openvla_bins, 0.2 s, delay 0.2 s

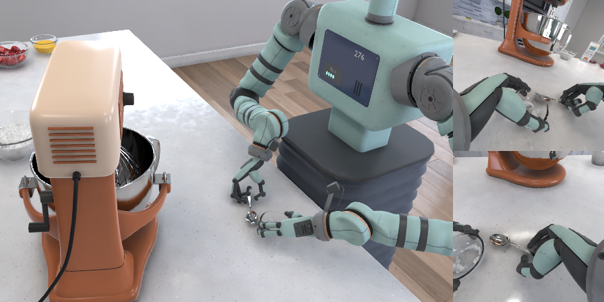R 64 131 1207, 26 96 -4, -96 26 12, 9, tips 14 24 90, 15 54 92, 5 37 62. L 110 163 1123, -45 -3 89, 86 -28 42, 66, tips 13 3 104, 17 -75 105, 3 -75 106. Camera 782, 7 -83 -56

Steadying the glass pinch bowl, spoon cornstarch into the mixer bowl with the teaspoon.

127 130 129 126 114 149 3 128 129 128 128 125 128 128 128 128 128 128 128 128 128 128 162 128 128 128 128 128 128 128 128 128
